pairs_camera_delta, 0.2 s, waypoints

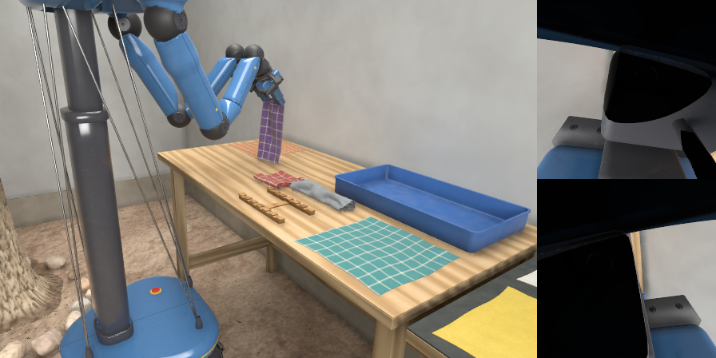R 48 -308 1561, 45 62 64, 64 -72 25, 3. L -14 -337 1632, 50 63 59, -62 74 -26, 4. Base. Camera 478, 1 -95 -32

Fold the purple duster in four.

R: position x=+21 y=-5 z=-1 rotation rx=+0.1 ry=+0.9 rz=+0.4 grip=+2 | L: position x=+22 y=-5 z=+1 rotation rx=+0.0 ry=+0.9 rz=+0.3 grip=+2
